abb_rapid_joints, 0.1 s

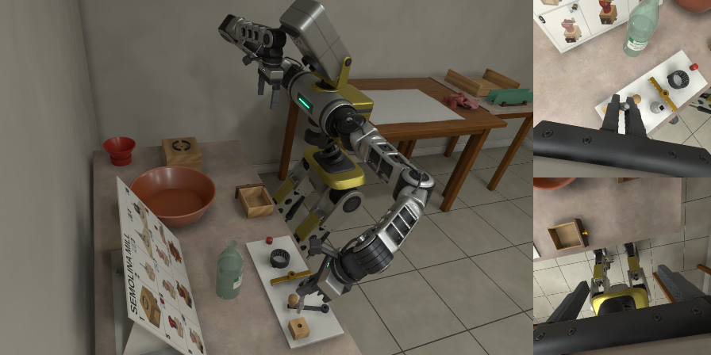R joints 122 31 -73 128 -48 97 -77, 220 -80 314, 0 0 -100, 0 -100 0, 110. L joints 57 91 -57 61 -57 83 -79, 380 600 157, 37 -40 -84, -73 -68 0, 10. Torso joints 355. Base. Camera 751 1068 856, -37 -73 -57, -92 37 12
T_ROB_R: MoveAbsJ [122.2,31.2,-73.4,127.6,-47.6,97.0,-76.6], vmax, fine, tool0;
T_ROB_R: g_MoveTo 110.0;
T_ROB_L: MoveAbsJ [57.2,91.2,-57.4,60.8,-57.2,83.4,-79.3], vmax, fine, tool0;
T_ROB_L: g_MoveTo 10.1;
Set_torso [354.7];
Set_base [0.0,0.0,0.0];

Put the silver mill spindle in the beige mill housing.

T_ROB_L: MoveAbsJ [57.5,95.1,-56.1,73.6,-57.0,80.0,-70.0], vmax, fine, tool0;
T_ROB_L: g_MoveTo 0.0;
Set_base [-0.1,0.0,0.0];
